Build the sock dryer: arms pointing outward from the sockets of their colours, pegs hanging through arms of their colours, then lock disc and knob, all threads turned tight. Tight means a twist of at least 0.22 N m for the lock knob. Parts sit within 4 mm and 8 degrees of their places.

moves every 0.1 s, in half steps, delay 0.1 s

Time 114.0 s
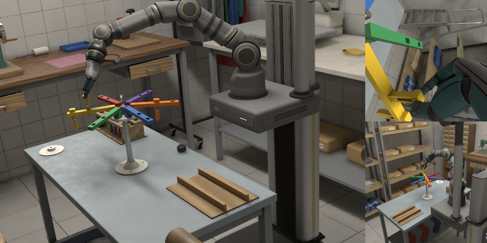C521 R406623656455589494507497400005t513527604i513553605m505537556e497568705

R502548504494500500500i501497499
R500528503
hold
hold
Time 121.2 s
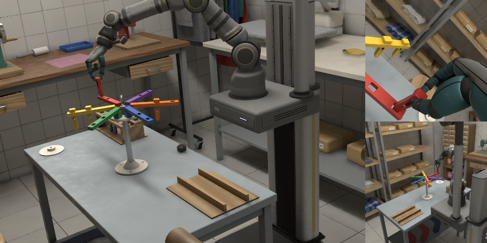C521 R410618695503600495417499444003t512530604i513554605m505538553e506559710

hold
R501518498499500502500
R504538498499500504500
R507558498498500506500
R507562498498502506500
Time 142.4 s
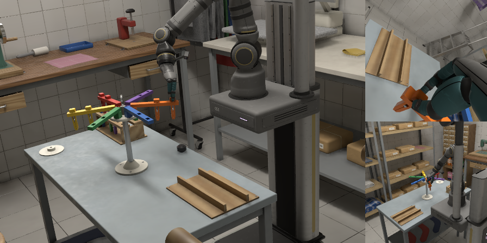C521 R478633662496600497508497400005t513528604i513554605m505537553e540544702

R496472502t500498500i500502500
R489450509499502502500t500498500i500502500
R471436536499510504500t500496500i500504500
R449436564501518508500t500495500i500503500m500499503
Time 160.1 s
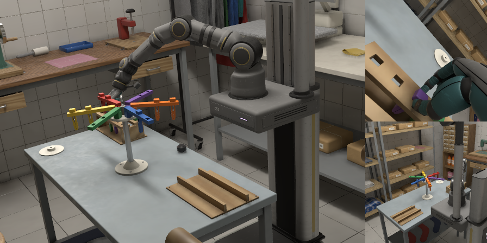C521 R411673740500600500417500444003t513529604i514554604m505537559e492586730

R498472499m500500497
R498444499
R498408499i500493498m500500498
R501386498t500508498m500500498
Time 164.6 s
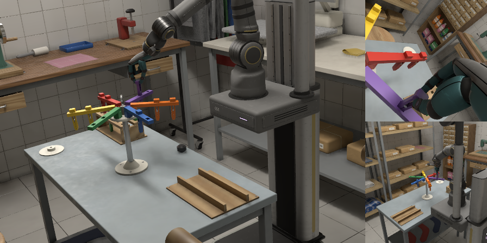C521 R448623685494600496409497542003t513530604i513554604m505538553e543544702

R503548497502498504500
R501530498
hold
hold
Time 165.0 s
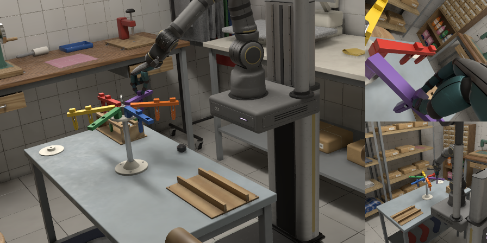C521 R449632684492600498409494541003t513530604i513554604m505538553e539544701

hold
R499498502t499506498i501494499
R499496502t500502500i501498500
Rt500499500i500501500
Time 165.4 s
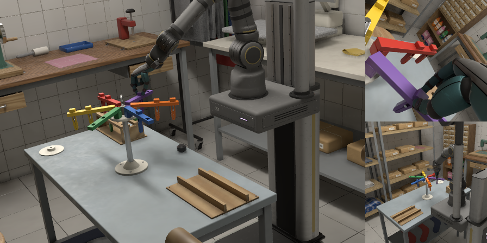C521 R449633684492600498409493541003t513530604i513554604m505538553e539545700

R497492500t501499500
R498474499t501498500i500502500
R496454505500498500500t501498500i500502500
R484444531501488496500t500497500i500502500
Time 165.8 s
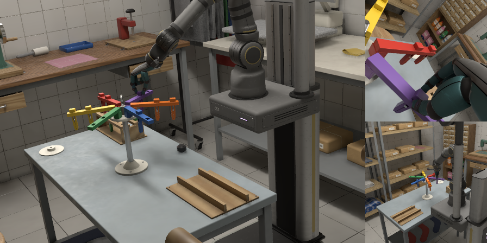C521 R449630684492600498409493541006t513528604i513556605m505538553e541544701

R469456566504478490500t500494500i500502500m500499503
R454488592505466483500t500494500i500501500m500499506
R446522607506462478500t500495500m500499506
R443546613508458475500m500500505
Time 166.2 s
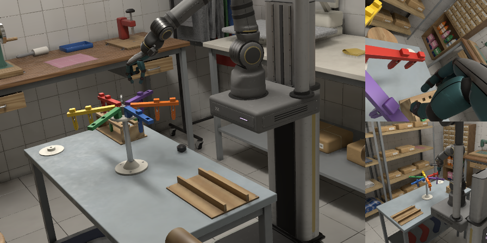C521 R445623693497600498405498531012t513523604i513558605m505537556e541544703

R443554613510458474500m500500502
R445558611510458477500m500500502
R445558608512458481500m500500502
R447560608512458489500
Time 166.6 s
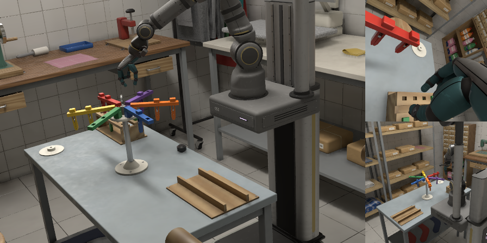C521 R434633716514599505401514505014t513521604i513559605m505536561e521549705

R450558608514456496500
R453558608512456508500
R452558609511456515500
R452558609508456521500
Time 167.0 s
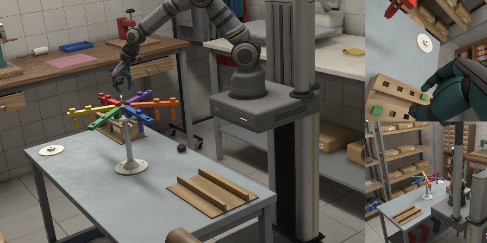C521 R427642733514598515403517483014t513521604i513559605m505536562e511555713

R453558608506456524500
R454564606504458525500
R458570602504460522500
R464584583504468517500
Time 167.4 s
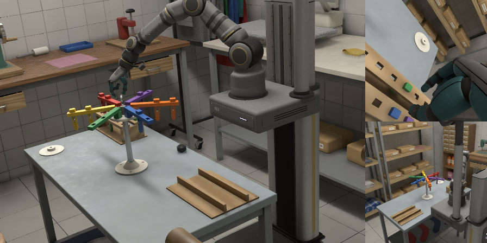C521 R418653752497598520409506459014t513521604i513559605m505536562e506567732

R473590561505474510500
R484584534
R494566513
R497540500
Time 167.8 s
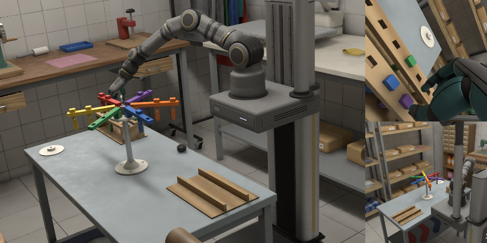C521 R412668765486597521417500444014t513521604i513559605m505536562e502585744

R500518497
hold
hold
hold
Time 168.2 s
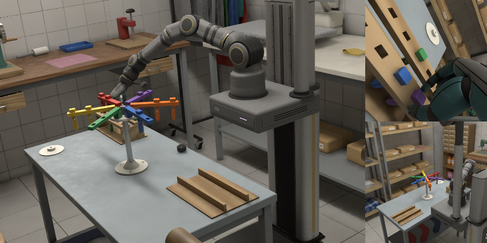C521 R412673765486597521417500444014t513521604i513559605m505536562e501588745

hold
hold
R500498497
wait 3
Rt500502500
Rt500504500i500497500
hold
Rt500503500
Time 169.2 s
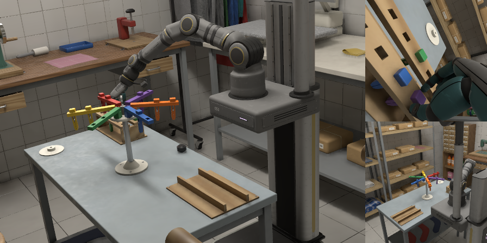C521 R412673765486597521417500444011t513523604i513557605m505536562e501588745

Rt500503500i500502500
hold
Rt500503500
Rt500503500
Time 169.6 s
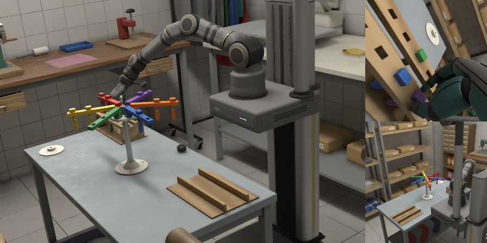C521 R412673765486597521417500444009t513526604i513558605m505536562e501588745

Rt500501500i500498500
R500500497t500505498i500494499m500500499
Rt500509497i501490498m500500497
hold
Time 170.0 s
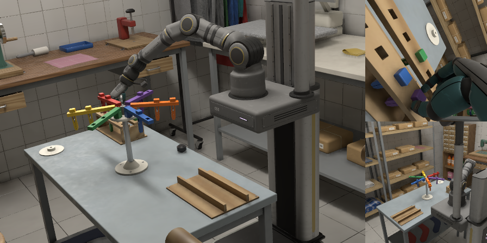C521 R412673765486597521417501444006t513527604i513555604m505536561e501588745

Rt501508498i501494499m500500497
Rt501508498m500500497
R498496499t501509498
R498474499i500494498m500500497
R498444499
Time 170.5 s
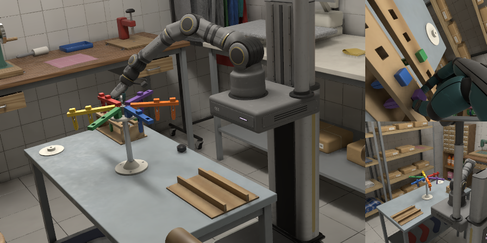C521 R412673765486597521417500444003t513529604i514553604m505536557e501588745

R498408499i501493498m500500497
R500384497t501509497i501492498
R504370493500502500500m500501498
R509368484500506500500
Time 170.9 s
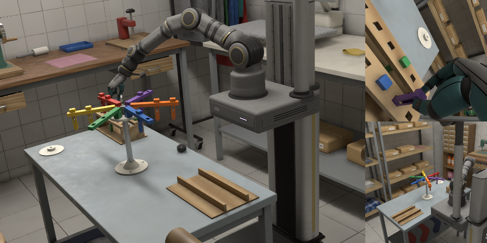C521 R412660765486597521417500444003t513530604i513554604m505536554e503580743

R524380460498518499500
R538396435498528499500
R555416413498538499500
R562430400498544499500
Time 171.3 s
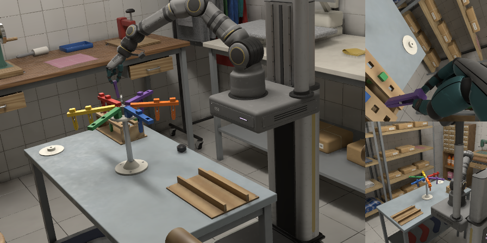C521 R416638759488597522413500451003t513530604i513554605m505537553e510565734

R566440395498548499500
R565444392496548499500
R565446392496548499500
R565446392497546497500
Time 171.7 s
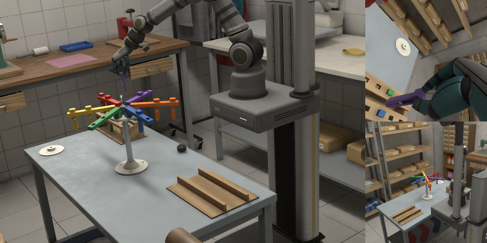C521 R427627741495597524403500477003t513530604i513554605m505537553e523550716

R565444392497546497500
R566444395498548499500
R566444395498550499500
R564448397498550499500
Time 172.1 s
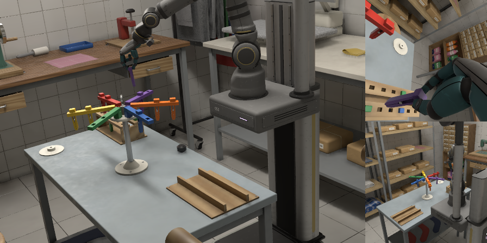C521 R441616720502598522400500509003t513530604i513554605m505537553e542544704

R563458395498548499500
R560478401498546499500
R545508425500536500500
R528532453500522500500
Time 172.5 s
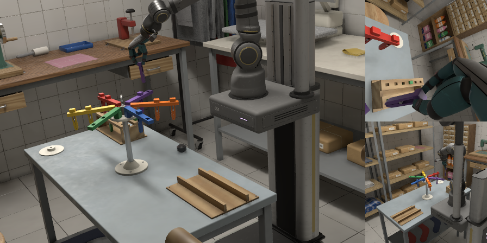C521 R451610704507598519406500533003t513530604i513554605m505537553e548544703

R511534478
R502518491500504497500
hold
hold
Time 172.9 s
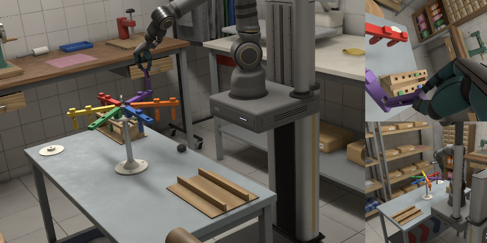C521 R455614698509598519410500543003t513530604i513554605m505537553e547544702

R499500502500500500500
hold
hold
hold
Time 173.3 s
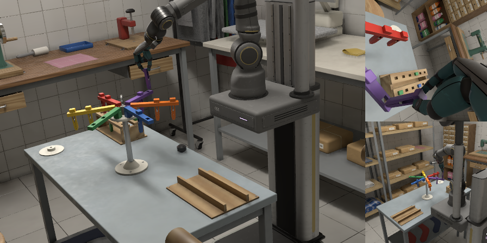C521 R455614698510598519410501543003t513530604i513554605m505537553e547544702

hold
hold
R497500500
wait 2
R496504502500498506500
R494508500501498508500
R494510500
R496510499
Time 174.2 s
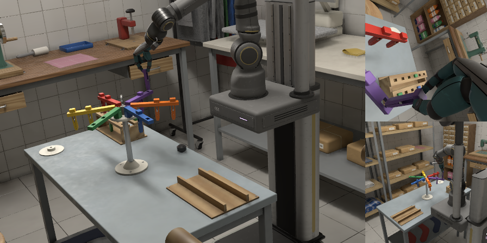C521 R454615698506598519409498542003t513530604i513554605m505537553e547544702

R497514500
R498516499
R498512499
R498506499
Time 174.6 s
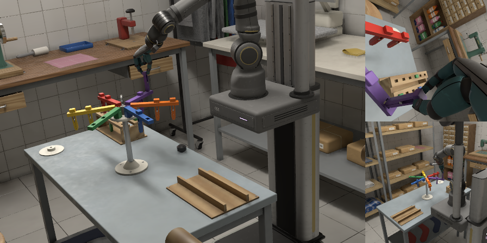C521 R454618698506598519409497542003t513530604i513554605m505537553e546544702

hold
hold
hold
R500518500500500503500t500508498i502491498
R501540498502498504500
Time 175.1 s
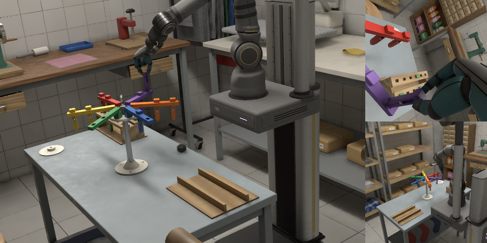C521 R454618698506598519409497542003t513530604i513554605m505537553e546544702

R503560497502498507500
R501564496
R503558497500498506500
R503548497
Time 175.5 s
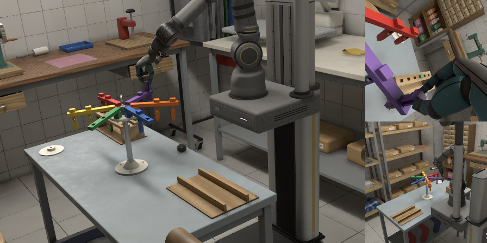C521 R454628697502598520409494542003t512529604i514553605m505537553e544544701

R503530497
hold
hold
hold
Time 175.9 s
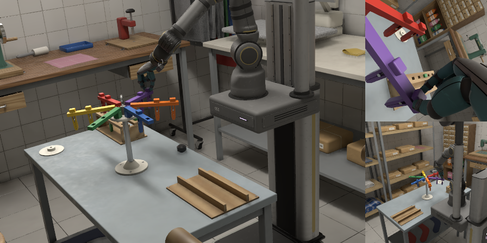C521 R455633697501598520409492541003t512529604i514553605m505537553e541544701

Rt501507498i501494498
R499498502t500502499i500498499
R499496502502500501500t500499500i500501500
R499492502t500498500i500501500
R497474503499498502500t500498500i500502500
R495460506496496499500t500498500i500502500
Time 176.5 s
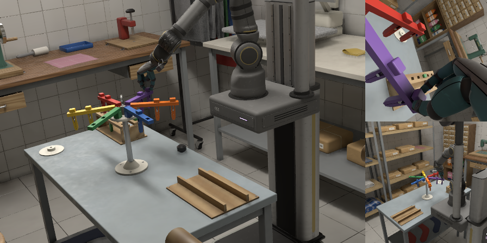C521 R455632697500598520409492541006t512528604i514555605m505537553e541544701

R486464525484482494500t500496500i500504500
R477484541474470488500t501494500i500503500m500499503
R471506551466464484500i499501500m500500505
R468520552466466478500m500500506
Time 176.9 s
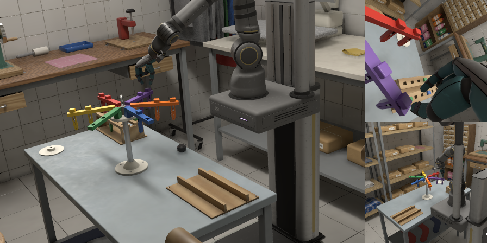C521 R453627700502599513406498533011t512524604i514558605m505537553e545544702

R468532549470466471500t500498500m500500505
R468542546471464466500m500500505
R466550548469460465500m500499503
R462558552468458467500m500500502
